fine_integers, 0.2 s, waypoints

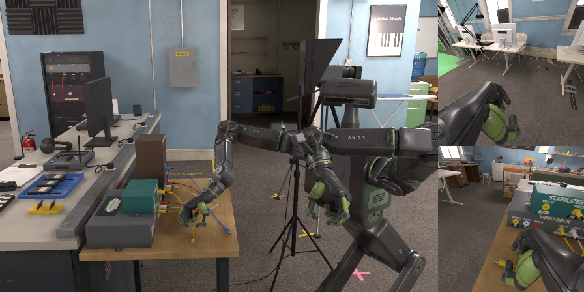R 578 -182 888, 30 41 -86, 81 -59 0, 12, tips 18 27 106, 17 66 108, 6 43 74, -10 40 66, -21 39 60. L 493 331 1106, 51 12 -85, 24 -97 1, 12, tips 17 -27 106, 18 -66 108, 6 -43 74, -10 -40 66, -21 -39 59. Base. Camera 1103 895 1516, -49 -83 -26, -86 51 -1
57763,-18171,88832,-25173,-12756,-6811,1195,1753,2746,10593,1747,6578,10758,636,4305,7376,-969,4013,6564,-2144,3894,5961,49256,33064,110575,-29461,-3645,-8306,1235,1743,-2738,10604,1763,-6612,10763,594,-4332,7412,-960,-4035,6580,-2127,-3876,5944,0,0,0

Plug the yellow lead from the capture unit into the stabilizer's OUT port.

58048,-17366,86779,-24158,-14154,-6497,1199,1755,2740,10593,1793,6564,10758,635,4312,7394,-975,4069,6545,-2124,3897,5967,49239,33067,110586,-29452,-3643,-8307,1191,1739,-2745,10603,1761,-6595,10762,593,-4344,7434,-965,-3993,6523,-2090,-3882,5921,-2,0,-2
